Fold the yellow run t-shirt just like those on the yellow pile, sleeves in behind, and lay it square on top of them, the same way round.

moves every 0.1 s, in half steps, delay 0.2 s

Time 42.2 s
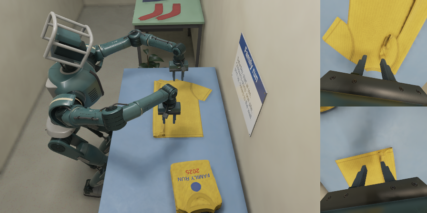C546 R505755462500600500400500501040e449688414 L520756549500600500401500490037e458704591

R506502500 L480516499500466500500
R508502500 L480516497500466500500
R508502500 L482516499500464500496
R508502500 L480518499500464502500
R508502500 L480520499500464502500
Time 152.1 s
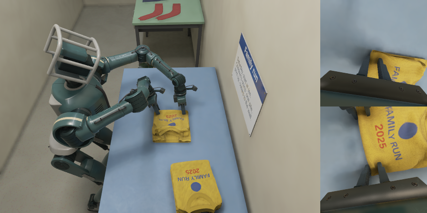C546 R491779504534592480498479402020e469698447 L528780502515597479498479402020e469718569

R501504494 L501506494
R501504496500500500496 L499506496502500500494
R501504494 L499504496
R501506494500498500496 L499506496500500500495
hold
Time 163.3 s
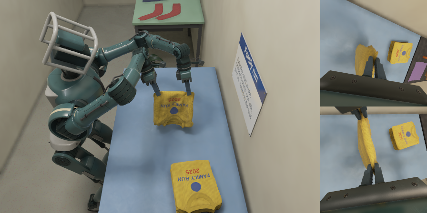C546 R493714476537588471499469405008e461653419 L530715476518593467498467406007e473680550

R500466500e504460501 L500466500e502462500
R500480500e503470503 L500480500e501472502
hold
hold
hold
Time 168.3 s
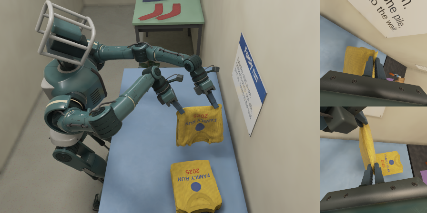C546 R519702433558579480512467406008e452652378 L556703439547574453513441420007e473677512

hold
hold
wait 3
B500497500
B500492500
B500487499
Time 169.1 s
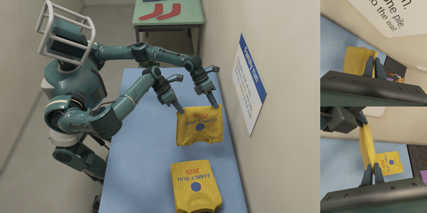C546 R519702433558579480512467406008e452652378 L556703439547574453513441420007e473677511

B500484499
B500480498
B500476498
B501473498
B501470498
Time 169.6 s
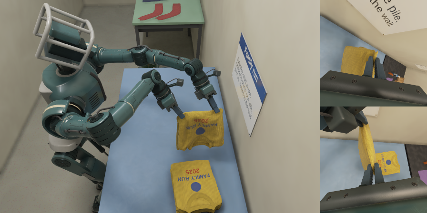C546 R519702424558579479512467406008e452652369 L556703429547574452513441420007e473677502

B500467498
B500465498
B500463498
B501462498
B501461498
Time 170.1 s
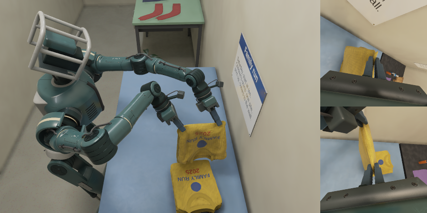C546 R518702405557579479511467406008e451652351 L555703410547574452512441420007e474677484

B500460497
B500460497
B500460497
B501461498
B500463498
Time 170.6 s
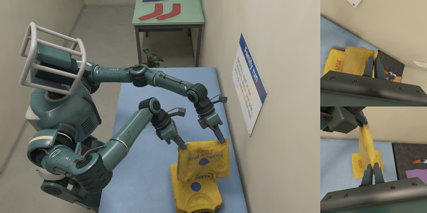C546 R518702383557579478510467406008e450652330 L555703388546574452511441420007e474677462

B500465498
B500467498
B501470498
B501473498
B500476498
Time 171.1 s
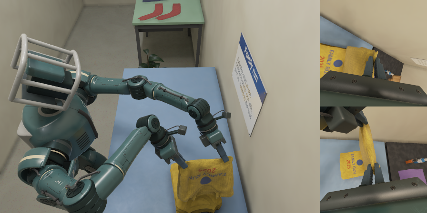C546 R517702364557579478509467406008e449652311 L554703368546575452511441420007e473677444

B500480498
B500484499
B500488499
B500492500
B500496500
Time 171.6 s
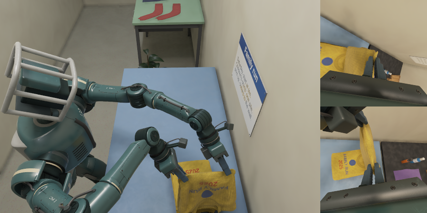C546 R517702353557579478509467406008e448652301 L554703358546575451510441420007e473677433

hold
hold
hold
hold
hold
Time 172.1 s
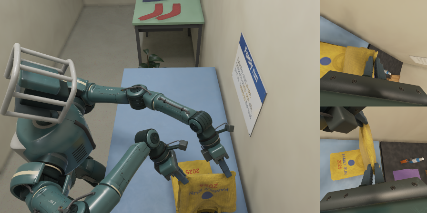C546 R517702353557579478509467406008e448652300 L554703357546574451510441420007e473677432

hold
hold
hold
hold
hold
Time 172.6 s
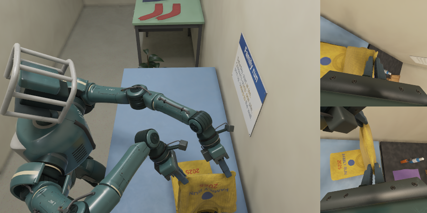C546 R517702353557579478509467406008e448652300 L554703357546575451510441420007e473677432

hold
hold
hold
R501508496 L501506496
R502514492501498502500 L502514492500500498500
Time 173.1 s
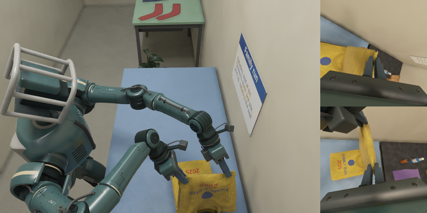C546 R517702353557579478509467406008e448652300 L554703357546575451510441420007e473677432

R502520492 L502520490502500499500
R501522494501498502500 L502522492502500499500
R501524496503498503500 L500522498502500499500
R500524500 L501524502504500499500
R500524506505500503500 L500526506504500501500
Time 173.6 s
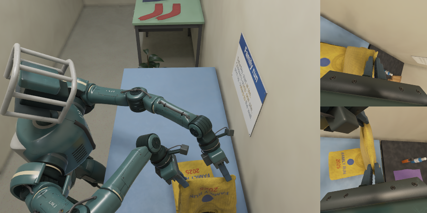C546 R517707351556581480511469406008e448655298 L554707355546575452510442419007e473679431

R499526512505502505500 L499526510505502503500
R500524516504502507500 L500524516505502503500
R499520520502500507500 L497520518503502505500
R497516522501500504500 L498518522503502505500
R496516526501502504500 L497516528503504505500
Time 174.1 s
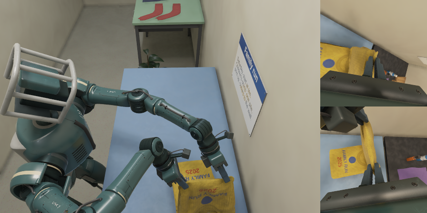C546 R517713354551584483512473404008e451657300 L554714358544578455510446416007e474682433

R497516528501502504500 L497516528502504507500
R496516530500502506500 L496516530502504507500
R497516528 L497516526502504507500
R496516526499500504500 L497516526500504506500
R496518524499500504500 L498518524501502504500
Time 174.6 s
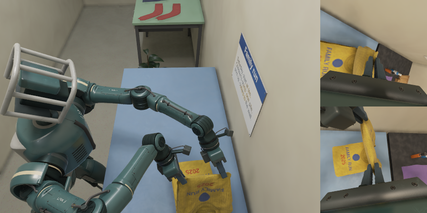C546 R516717361548586482511474404008e456658306 L553718365538581456510449415007e476684439

R496520524499502506500 L498520524501502504500
R498520524 L496520524501502504500
R498518522499500504500 L497518522501502504500
R497518520499500504500 L497518520501502504500
R497516518497502503500 L497518518
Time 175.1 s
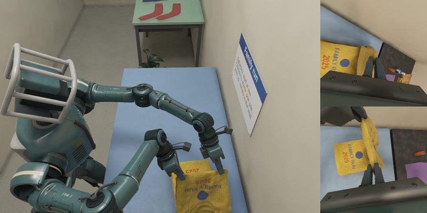C546 R515722367544588481511473404008e460659312 L553723372534583455510450414007e478686445

R497516518497502503500 L497516518499502504500e504502517
R497516518497500503500 L499514518
R498516514497500503500 L498512516500502502500
R499512512 L497514512
R498508508498500501500 L500508508500502502500
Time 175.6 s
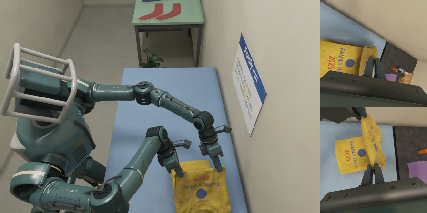C546 R515726372541588479511472405008e462660316 L552727376531584455510450414007e478687449

Re500494508
hold
R500498500
hold
hold
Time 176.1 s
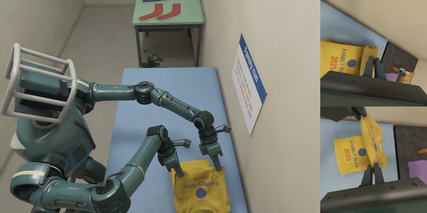C546 R515728373541589477511471405008e463660319 L552728377530584454510450414007e478689451

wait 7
R499506506 L499506506
R499510512498500500500 L497512512
R500514516496500501500 L497516518
R499516518 L499516520
R497518518496500501500 L499518520500500502500
R497518520496500501500 L499518520
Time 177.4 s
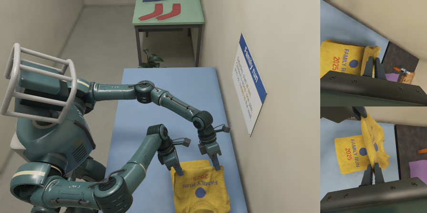C546 R515730376540588476511469406008e465661323 L551731380529584454510450414007e479690455

R497520522494500500500 L497520520
R497520522494500499500 L498522522498502501500
R498522522494500499500 L498522524
R498522522494500500500 L498522524498500501500
R496524524492500500500 L497522522498500501500
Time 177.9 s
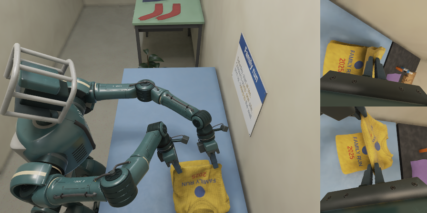C546 R514736381540587472511464407008e467663330 L551736386528584453510449415007e478694461

R496524524492500500500 L498524524498502501500
R498524524490500499500 L498524524496502501500
R498524524490502499500 L497526526496500501500
R497526526490502499500 L496526524496500501500
R496526526490500499500 L497526526494502500500
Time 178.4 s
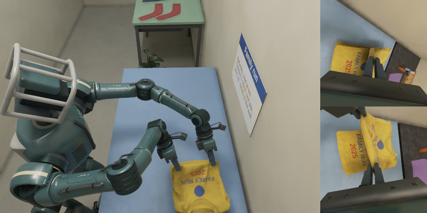C546 R513742388540584464511457410008e470667341 L550743392527583450510446416007e478698467

R496526524488500499500 L498526524493502502500
R498526524488500499500 L498526524493502502500e492514525
R498526524487500501500 L498526524492502500500
R496524524487500501500 L498526524492500500500
R496524524486500498500 L496526524492500500500
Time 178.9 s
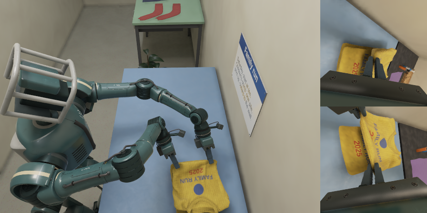C546 R512748393540581457510449415008e471672351 L549749398525580446510442419007e476702473

R497524522486500498500e497534543 L497524522492502500500
R498524522488500499500e499544537 L497524522492502500500
R498524522490500499500e497542534 L499522520492500500500
R497522520488500499500 L499522520492500500500
R497520518488500499500e491532537 L497520518492502500500
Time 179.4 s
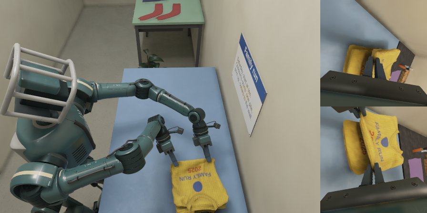C546 R512755400540575447509439421008e470682364 L549756404525576439509436424007e473709480

R497520518490500499500e492538531 L497520518494502500500
R498518516490500499500e493542529 L498518516494500500500
R498516516490500499500e491540527 L498516516492500500500
R498514514492500500500e491542520 L498518514494500500500e494512509
R500508508e495528511 L499510510496500499500e497508505
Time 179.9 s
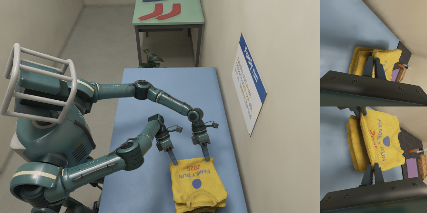C546 R511760404540569439509431428008e467692372 L548761408524571434509431428007e470714483

R500504502498500500500
hold
hold
hold
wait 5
R500504502 L500504500500500502500
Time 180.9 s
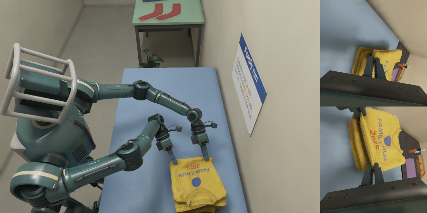C546 R511761405540567438509430429008e467695374 L548762410524570433508430429007e470715484

R500508502498502500500e497520503 L500508502
R499510504e496524499 L501510502
R500510502500500500506e500522500 L501510502500500500507
R500504500 L500504500
R501498496500500500513 L499500498500500500511
R501494494 L499500496
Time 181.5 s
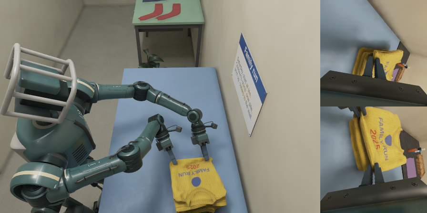C546 R511763406540567437508429430013e467700374 L548763410524570432509429430013e470716483

R500494494500500500507 L499500496500502500508
R500494494 L500496494
R501496494500500500504 L501498494502500500504
R501496496 L501496494
R501496496 L501496494
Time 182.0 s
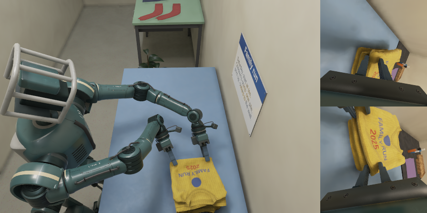C546 R511762404540567437508429430032e467698372 L548762409524570432508429430032e470716483

hold
hold
hold
hold
hold
hold
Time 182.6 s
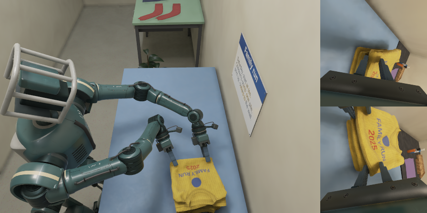C546 R511761404540567437508429430032e468698371 L548762408524570433509430430032e470715482

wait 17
R499500506 L499500506
R499500510502500500500 L497500512502500500500
R498500514506500501500 L497500514504500501500
R498498514506500501503 L498498514506500500503
R498498514506500500500 L498498514508500500500
R498498516508500500500 L498498516508500500500
R498496516510500501500 L498496514508500502500
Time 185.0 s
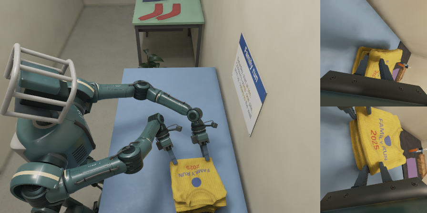C546 R511761407540569440509432428035e467698373 L548762411524572435509432427035e470714484

R498494516510500501500 L498494516510500502500
R498494516510500501500 L497494518512500501500
R498492516512500503504 L497492518512500501504
R498490516514500503500 L500488516512500501500
R498488514512500501505 L499488512512500503504
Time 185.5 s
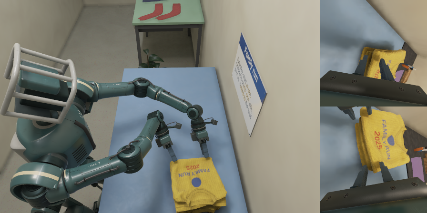C546 R510760411539574446509438422035e468696372 L547761415523578442509439422035e470710486

R498486508512500501500 L498486508512500501500
R499484504512500501500 L499482504512500501500
R500478502512500501500 L498478501512500501500
R497474503510500501506 L498474501512500503506
R498470501510500502500 L498470501512500503500
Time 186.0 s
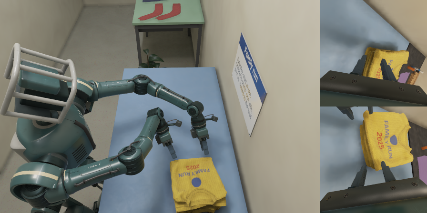C546 R510757413538580454509447416042e469694369 L547757418522583450510447416042e471707486

R496466501510500502500 L498466501512500501500e505466495
R496466499512500501500 L496466501510500501500
R494468499510500501505 L494466499510502502505
R495470495510500502500 L493466496508502502500
R492470490510500502500 L494464492508500502500
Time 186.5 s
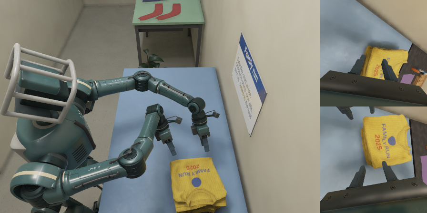C546 R509748414537585463510457410052e471688362 L546749418521589459511456411052e473698484

R491468485512500503500 L492462490506500501500
R488468481509502504505 L491462485505502503505
R487468476509502506500 L490460483505502505500
R487466472509502506500 L489460479505502505500
R484468467509502506500 L487458476505502505500
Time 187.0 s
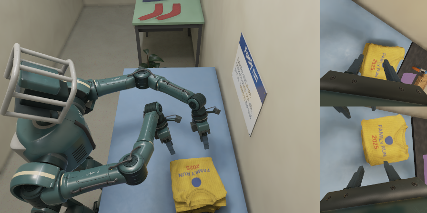C546 R507740410535589470511465407058e473683352 L544739415518592464511462408058e475692480

R483470469509502504500 L487460476503502505500
R489480479505500503500e500486469 L493474486
Re499488489 L497490495
L500500500
hold
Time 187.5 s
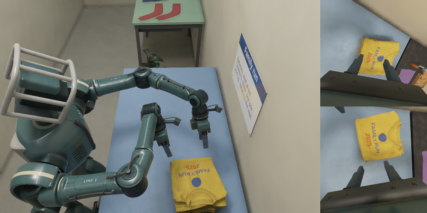C546 R503732403531592477511472405058e473680343 L541730411514593467511465407058e476688476

hold
hold
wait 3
R500500492502500500500 L498500501502500500500
R501502482504498501500 L495500505
R501502471504498501500 L492498506
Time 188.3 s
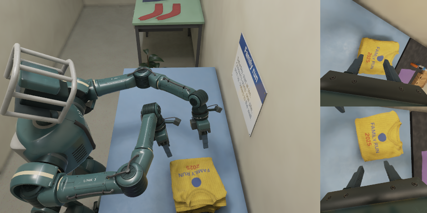C546 R503733403531592477512472405058e473680342 L541730411514593467511465407058e476688476

R501502465504496501500 L491498510
R500504459504496501500 L491496512502500499500
R499504454506494500500 L491496512e494492517
R499504448506494500500 L488498514e493488519
R500504444506494501500 L488498515502500500500e494490517
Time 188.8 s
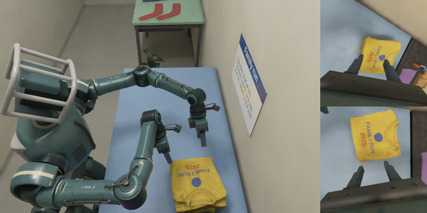C546 R503733394531593482515476404058e472680330 L539730413515594468511467406058e475687480

R500504442508494502500 L487498517e493498519
R501504438508494502500 L485496517502500500500
R500504434508492502500 L483496516502500499500
R500506434508492500500 L485496517504500499500
R501504432508492500500 L485496519
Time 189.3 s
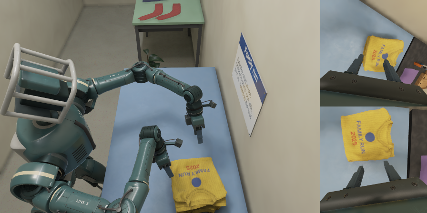C546 R503734378531594490521483404058e467682311 L535729417515594470511468406058e473686485

R501504432508492502500 L483496518502500500500
R499504432510492502500 L483496518502498500500
R499506432510492501500 L485496519502498499500
R499506430508492500500 L485498519504500499500
R501506432508494502500 L485498519
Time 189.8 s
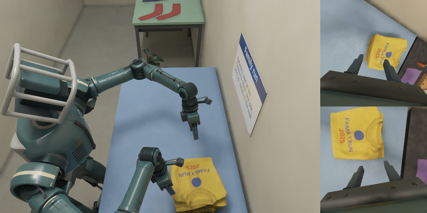C546 R503735360531595500528491405058e456686292 L531728422516595472512470405058e470685491

R500504436508494502500 L485498519502500500500
R501504438508494500500 L485496517502500500500
R501504440508492500500 L485496517
R500504442508494502500 L488496515502500499500
R501504447506494501500 L488498514
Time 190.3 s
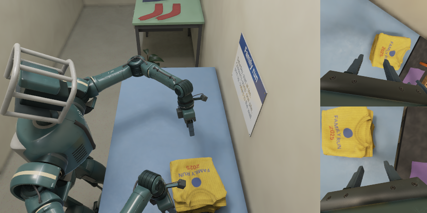C546 R503737343531595509535498406058e442689279 L527727427516595474511472405058e468685495

R500502452506494500500 L488498514502500500500
R500502459506496500500 L491498512502500500500
R499504463504496501500 L491498510
R502504469502496500500 L494498509502500500500
R500502475502498500500 L494498507
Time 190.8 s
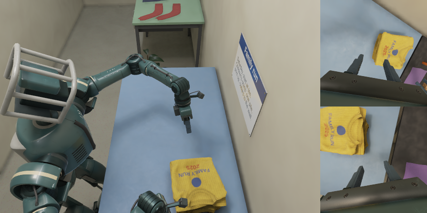C546 R503737332530594515538503408058e433691273 L525727430517596476511474404058e466685498

R500500485
R500500494502500500500
hold
hold
L500500500
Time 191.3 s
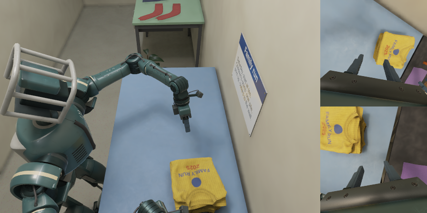C546 R503738328529594517540504408058e429692271 L524726431516596476511474404058e465685499

hold
hold
hold
hold
hold
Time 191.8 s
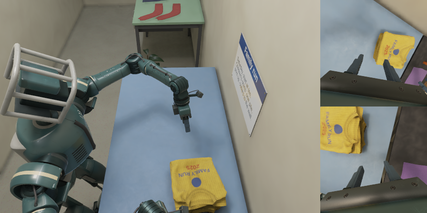C546 R503738328529594517540504408058e429692271 L524726431516596476511475404058e465685499

hold
hold
hold
hold
hold
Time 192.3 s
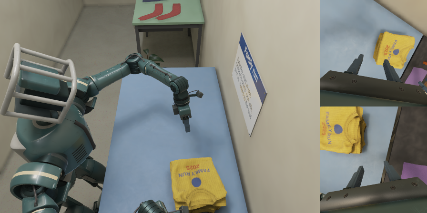C546 R503738328529594517540504408058e429692271 L524726431516596476511475404058e465685499

done
